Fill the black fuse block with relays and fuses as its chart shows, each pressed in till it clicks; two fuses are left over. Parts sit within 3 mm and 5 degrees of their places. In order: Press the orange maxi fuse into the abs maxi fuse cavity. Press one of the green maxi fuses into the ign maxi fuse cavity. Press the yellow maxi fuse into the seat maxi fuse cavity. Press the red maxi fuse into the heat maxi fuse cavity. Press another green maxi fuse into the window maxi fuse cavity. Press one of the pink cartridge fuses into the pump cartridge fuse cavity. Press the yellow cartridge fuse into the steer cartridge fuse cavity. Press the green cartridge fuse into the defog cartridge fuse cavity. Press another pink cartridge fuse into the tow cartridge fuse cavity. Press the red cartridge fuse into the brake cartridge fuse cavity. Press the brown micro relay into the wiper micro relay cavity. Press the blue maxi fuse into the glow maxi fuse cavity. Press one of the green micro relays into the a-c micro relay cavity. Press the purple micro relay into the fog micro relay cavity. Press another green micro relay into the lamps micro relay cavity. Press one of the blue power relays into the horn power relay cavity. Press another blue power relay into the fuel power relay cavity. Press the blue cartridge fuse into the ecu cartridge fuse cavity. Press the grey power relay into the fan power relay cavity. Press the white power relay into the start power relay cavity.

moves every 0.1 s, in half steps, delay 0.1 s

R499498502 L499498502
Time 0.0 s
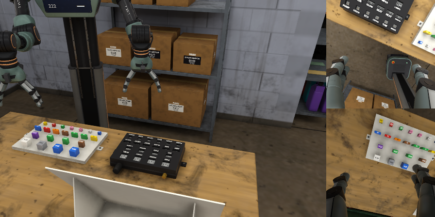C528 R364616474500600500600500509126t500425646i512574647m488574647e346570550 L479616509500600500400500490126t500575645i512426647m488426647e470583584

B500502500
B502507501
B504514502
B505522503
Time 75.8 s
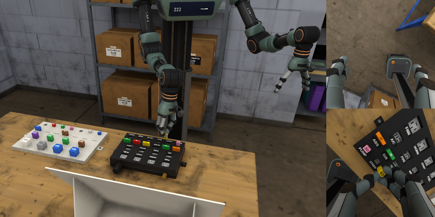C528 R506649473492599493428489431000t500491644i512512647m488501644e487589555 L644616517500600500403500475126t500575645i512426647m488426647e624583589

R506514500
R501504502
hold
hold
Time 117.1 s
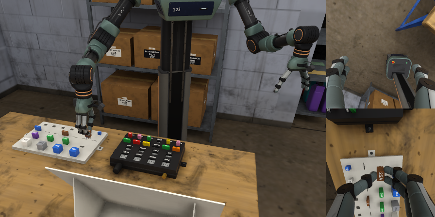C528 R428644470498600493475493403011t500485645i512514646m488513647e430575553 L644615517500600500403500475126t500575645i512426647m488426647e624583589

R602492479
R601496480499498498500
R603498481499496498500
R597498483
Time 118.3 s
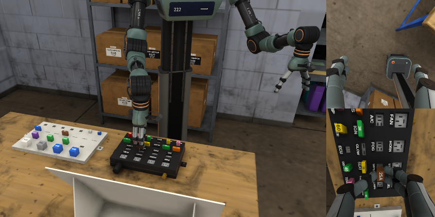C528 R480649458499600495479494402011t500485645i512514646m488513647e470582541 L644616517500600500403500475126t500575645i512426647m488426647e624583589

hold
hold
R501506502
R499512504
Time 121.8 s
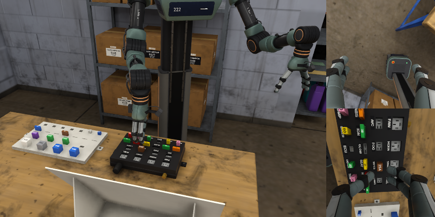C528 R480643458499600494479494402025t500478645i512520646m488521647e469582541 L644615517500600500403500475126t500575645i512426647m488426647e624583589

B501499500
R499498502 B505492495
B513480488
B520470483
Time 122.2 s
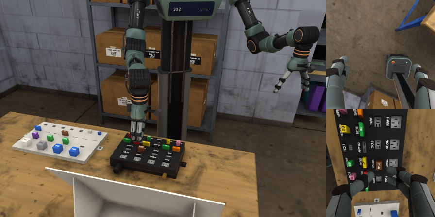C528 R478642458498600494478494403025t500478645i512520646m488521647e468582540 L642616514499600500403499476126t500575645i512426647m488426647e623583588

B522467482
B517474486
B509486493
hold
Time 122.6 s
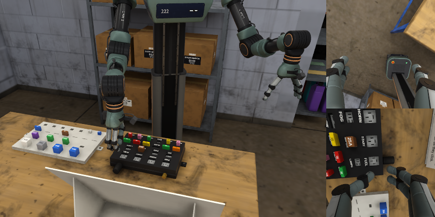C528 R458645447499600495473495404025t500478645i512520646m488521647e454582532 L624615495501600501402501481126t500575645i512426647m488426647e611583572

hold
hold
hold
hold
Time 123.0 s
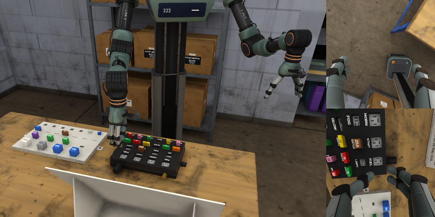C528 R461642450498600494474493404025t500478645i512520646m488521647e453583532 L628615500499600500402499481126t500575645i512426647m488426647e611583572

hold
hold
hold
hold
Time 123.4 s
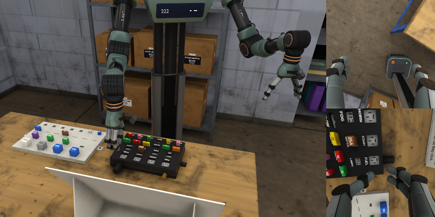C528 R459644448499600495473495404025t500478645i512520646m488521647e453582532 L626615497500600500402500481126t500575645i512426647m488426647e611583571

R488494514t500501500i500499500m500499500 L504498505
R464498519t500504499i500497499m500496499
R438502531t500501500i500499500m500499500
R421502543t500506498i500495499m500495498
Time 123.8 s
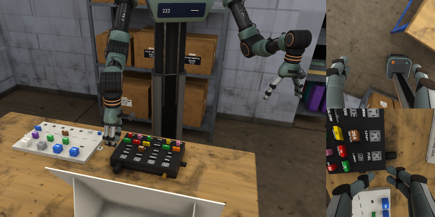C528 R455643451498600494474494404022t500480645i512519646m488519646e450583534 L627616498500600500402500481126t500575645i512426647m488426647e611583571

R411500550t500499501i500501501m500501500
R407496553i500501501
R407496553
R411498550498500501500
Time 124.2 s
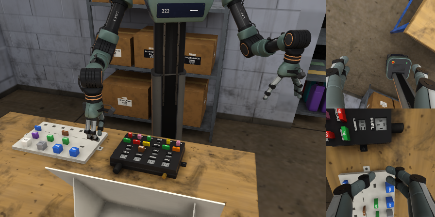C528 R435643462498600494474494404021t500480645i512519647m488519646e433584544 L626615498500600500402500481126t500575645i512426647m488426647e611583571

R411498550
R409498551
R409498551
R407498553
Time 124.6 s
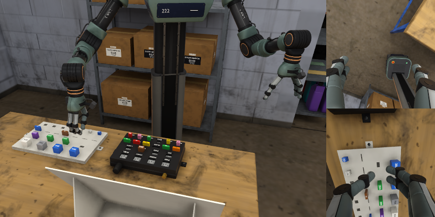C528 R415643472498600493474493404022t500480645i512519647m488519646e415579554 L626615497500600500402500481126t500575645i512426647m488426647e611583571

R411498552
R407498553
R411498550498500501500
R411498550
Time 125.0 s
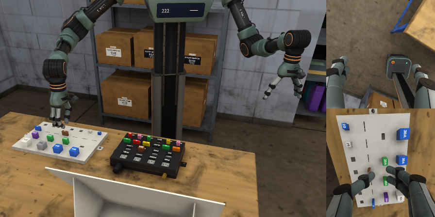C528 R395643483498600493474493404022t500480645i512519647m488519646e398565563 L626615498500600500402500481126t500575645i512426647m488426647e611583571

R407498553
R411500552
R411508552
R414516549
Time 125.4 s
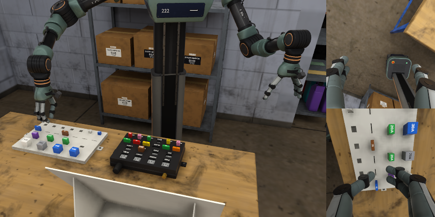C528 R375644494498600492474492404022t500480645i512519647m488519646e387549568 L626615498500600500402500481126t500575645i512426647m488426647e611583571

R425526543
R438534537
R463536524
R485528511
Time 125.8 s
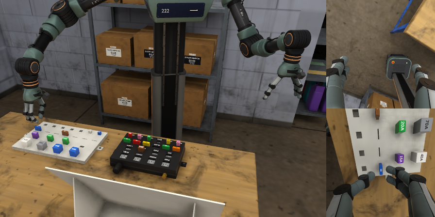C528 R360650502498600492474492404022t500480645i512519647m488519646e387549569 L626615498500600500402500481126t500575645i512426647m488426647e611583571

R495516506
hold
hold
hold
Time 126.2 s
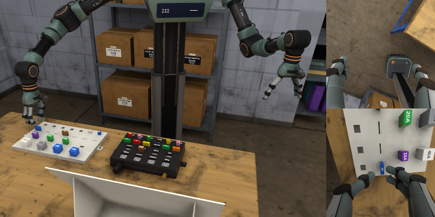C528 R359654503498600493474492404022t500480645i512519647m488519646e390554569 L626615497500600500402500481126t500575645i512426647m488426647e611583571

hold
hold
R503502497
R506504492
R506502492
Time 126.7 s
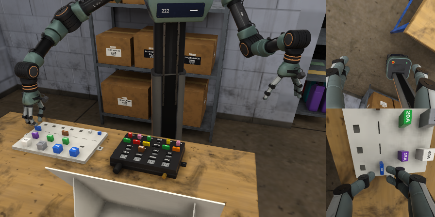C528 R359654502498600493474492404022t500480645i512519647m488519646e390555568 L626615498500600500402500481126t500575645i512426647m488426647e611583571

hold
hold
hold
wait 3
R503496503
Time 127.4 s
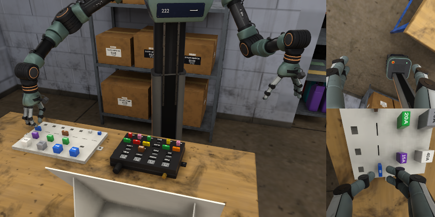C528 R359655501498600493474492404022t500480645i512519647m488519646e391556568 L626615498500600500402500481126t500575645i512426647m488426647e611583571

hold
hold
hold
R501512502t500505500i500495500m500496501
R501526502
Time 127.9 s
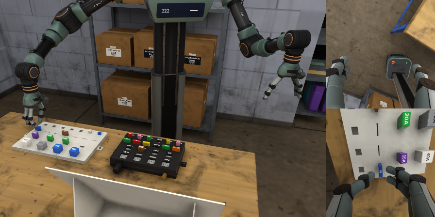C528 R359655501498600493474492404022t500480645i512519647m488519646e391556568 L626615498500600500402500481126t500575645i512426647m488426647e611583571

R501522504t500505500i500495500m500495500
R502510501t500505500i500494500m500494500
R501502502t500505500i500495500m500494500
Rt500505500i500494500m500494500
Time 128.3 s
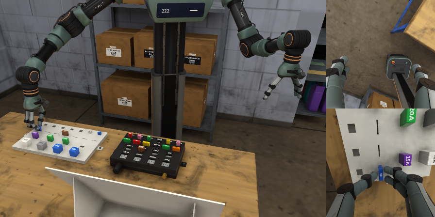C528 R359659501498600493474492404011t500486646i512513647m488514647e394560566 L626615497500600500402500481126t500575645i512426647m488426647e611583571

Rt500501500i500494500m500494500
Rt500505498i500496498m500496498
Rt500510495i500493496m500493496
Rt500515493i500491495m500491495
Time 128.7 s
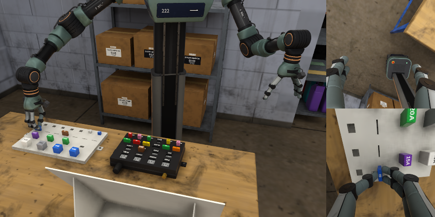C528 R359659501498600492474492404006t500487646i512509648m488510648e394560566 L626615498500600500402500481126t500575645i512426647m488426647e611583571

R502490501
R502482501
R501474504
R501468504i500490496
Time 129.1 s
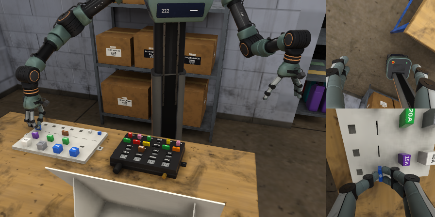C528 R359658501498600493474492404004t500489645i512510646m488510646e393559567 L626615497500600500402500481126t500575645i512426647m488426647e611583571

R501476502
R501490502
hold
hold
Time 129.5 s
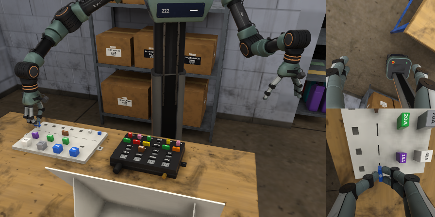C528 R359654501498600493474492404004t500489645i512510646m488510646e390555568 L626615498500600500402500481126t500575645i512426647m488426647e611583571

R510478499
R522458496
R551452489
R580456482
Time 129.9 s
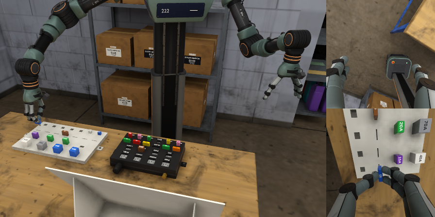C528 R362649500498600492474492404004t500489645i512510646m488510646e388550569 L626615497500600500402500481126t500575645i512426647m488426647e611583571

R599470476
R603486475
R603496473
R605498473501500498500
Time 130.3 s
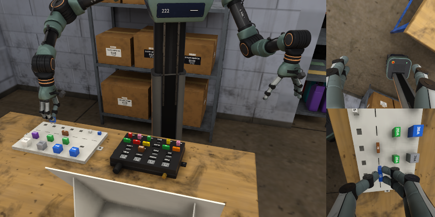C528 R384644495497600493474492404004t500489645i512510646m488510646e386545569 L626615497500600500402500481126t500575645i512426647m488426647e611583571

R603496475
R605496475
R605498473
R603498473
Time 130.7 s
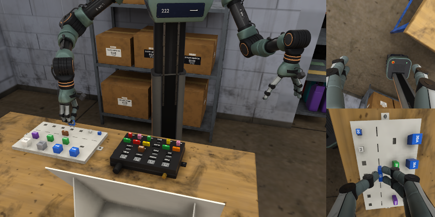C528 R406644488498600493474493404004t500489645i512510646m488510646e394562569 L626615498500600500402500481126t500575645i512426647m488426647e611583571

R603498473502500499500
R603498475
R603498475
R603498473
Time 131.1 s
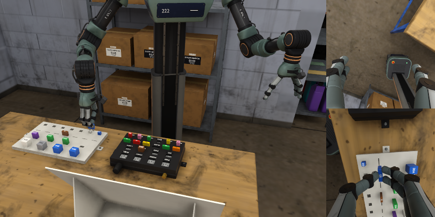C528 R429644482499600494473494404004t500489645i512510646m488510646e412580565 L626615497500600500402500481126t500575645i512426647m488426647e611583571

R605498473500502500500
R603498475
R601498476502500499500
R601500474
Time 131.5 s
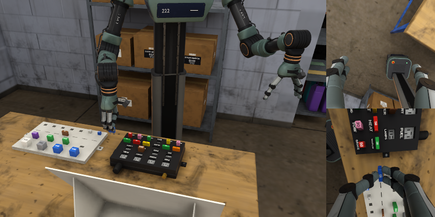C528 R452644476499600495473495404004t500489645i512510646m488510646e435590558 L626615498500600500402500481126t500575645i512426647m488426647e611583571

R601500474
R603498473
R603498473
R601500474
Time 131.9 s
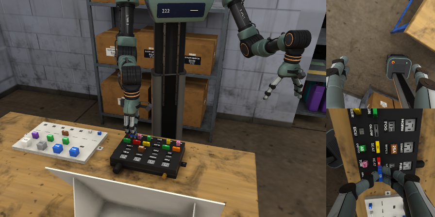C528 R474644470499600496473495404004t500489645i512510646m488510646e458593552 L626615498500600500402500481126t500575645i512426647m488426647e611583571

R591506477
R580514480
R548522487
R522524496
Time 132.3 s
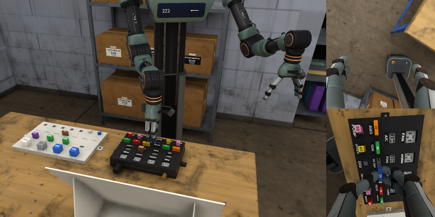C528 R494647465499600496473496404004t500489645i512510646m488510646e475589546 L627616498500600500402500481126t500575645i512426647m488426647e611583571

R504514501
hold
R499498502
L499498502
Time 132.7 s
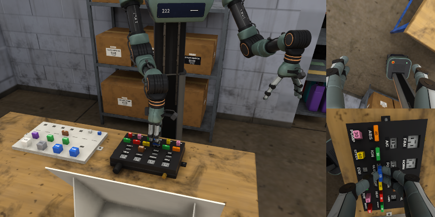C528 R495649464499600495473495404004t500489645i512510646m488510646e477588545 L626615498500600500402500481126t500575645i512426647m488426647e611583571

hold
hold
R496500501
hold
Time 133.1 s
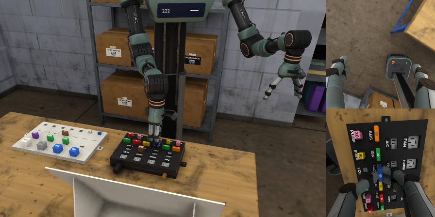C528 R495650464499600495473495404004t500489645i512510646m488510646e477588545 L627616498500600500402500481126t500575645i512426647m488426647e611583571

R496498501
hold
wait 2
R499506502
R499512502
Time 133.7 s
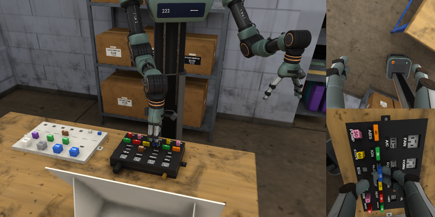C528 R495650464499600495473495404004t500489645i512510646m488510646e476588545 L626615498500600500402500481126t500575645i512426647m488426647e611583571

R499510502
R499506502
R499508502
R499508502
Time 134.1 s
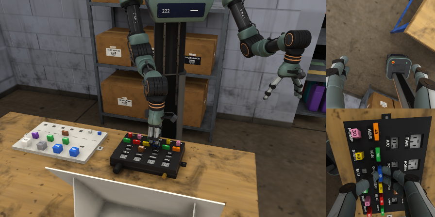C528 R495652464499600495473495404004t500489645i512510646m488510646e476588544 L626615498500600500402500481126t500575645i512426647m488426647e611583571

hold
hold
R499508502
hold
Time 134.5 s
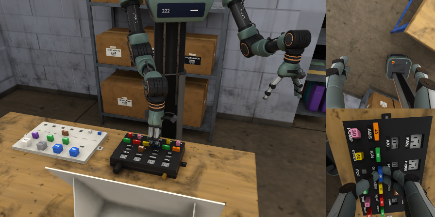C528 R495653464499600495473495404004t500489645i512510646m488510646e476588544 L626615498500600500402500481126t500575645i512426647m488426647e611583571

R497506505
R497500505
R499496502
R498498501
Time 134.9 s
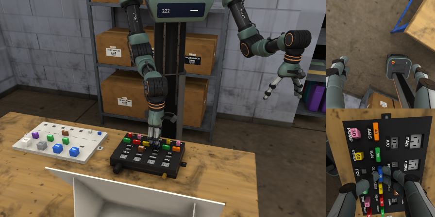C528 R495653464499600495473495404004t500489645i512510647m488510646e476588544 L626616498500600500402500481126t500575645i512426647m488426647e611583571

R498500499
R498500501
R501500504
hold
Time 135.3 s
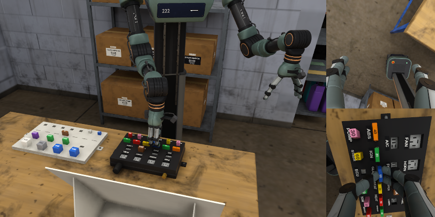C528 R495652464499600495473495404004t500489645i512510647m488510646e476588544 L626615498500600500402500481126t500575645i512426647m488426647e611583571

R502500506
R500500506
R497500505
R495500504
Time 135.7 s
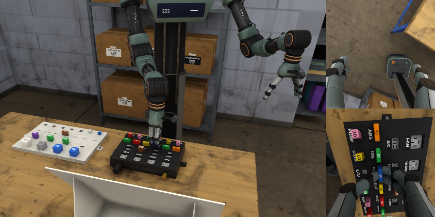C528 R495653464499600495473495404004t500489645i512510647m488510646e476588545 L626615498500600500402500481126t500575645i512426647m488426647e611583571

R494500502
R494498500
R496498499
R498498499
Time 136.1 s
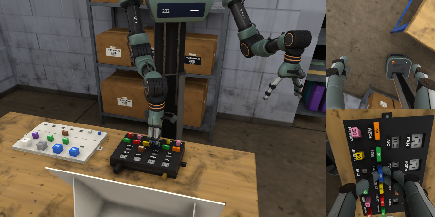C528 R495653465499600495473495404004t500489645i512510647m488510646e476588545 L626615498500600500402500481126t500575645i512426647m488426647e611583571

R499498498
R500500500
R501502502
R499504504
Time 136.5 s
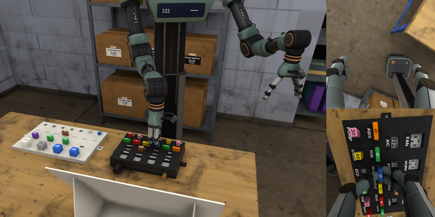C528 R495653464499600495473495404004t500489645i512510647m488510646e476588544 L626615498500600500402500481126t500575645i512426647m488426647e611583571

hold
R499504502
hold
R499502502
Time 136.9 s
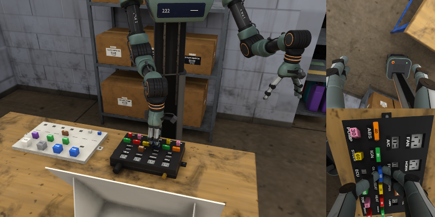C528 R495653464499600495473495404004t500489645i512510647m488510646e476588544 L626615498500600500402500481126t500575645i512426647m488426647e611583571

hold
R499504502t500515493i500487494m500489496
R497512503t500521489i500482491m500484493
R497520505t500522488i500481490
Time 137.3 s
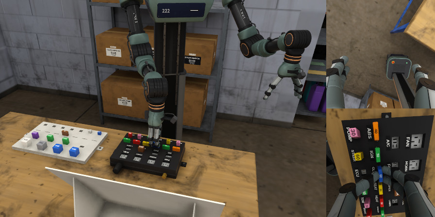C528 R495653464499600495473495404004t500489645i512510647m488510646e476588544 L626615498500600500402500481126t500575645i512426647m488426647e611583571

R497526505m500483493
R495530506t500521489i500482492m500482492
R495526504
R495520504
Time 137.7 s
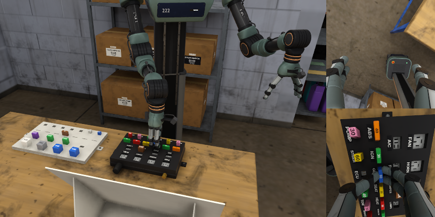C528 R495655465499600494473494404003t500490644i512510646m488510646e476588544 L627615498500600500402500481126t500575645i512426647m488426647e611583571

R495516504502500499500
hold
Rt500516492i500487494m500487494
R496508501t500506498i500495499m500495499
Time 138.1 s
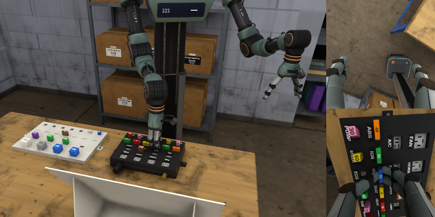C528 R495656465499600495473495404003t500490644i512510646m488510646e476588544 L627615498500600500402500481126t500575645i512426647m488426647e610583571

R498498501t500499500i500501500m500501500
R498496501t500498500i500502500m500502500
R496492501t500498500i500503500m500503500
R487476504t500497500i500504500m500504500
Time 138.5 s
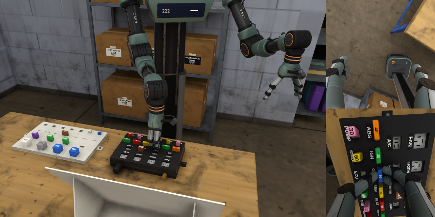C528 R495655464499600496473496404008t500487645i512511646m488511646e476588544 L626616497500600500402500481126t500575645i512426647m488426647e611583571

R473462506t500490500i500510500m500510500
R440462510t500489500i500509500
R412472514t500493500i500507500m500507500
R394482515500500500500t500498500
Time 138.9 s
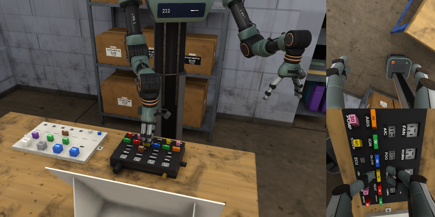C528 R486648465499600495473495404026t500477645i512520646m488520646e472590546 L627615498500600500402500481126t500575645i512426647m488426647e611583571

R390494516
R388498517
R392498516
R394498515498500501500
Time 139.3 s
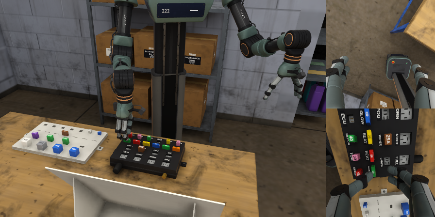C528 R462647469499600495473495404029t500476645i512522646m488522646e452592550 L626615498500600500402500481126t500575645i512426647m488426647e611583571

R390498516
R392498516
R390498516501498502500
R392500516
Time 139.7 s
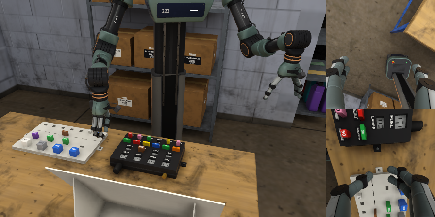C528 R438647472499600494473494404029t500476645i512522646m488522646e431588554 L626615498500600500402500481126t500575645i512426647m488426647e611583571

R392500516498500501500
R392498516
R393500518
R405512516
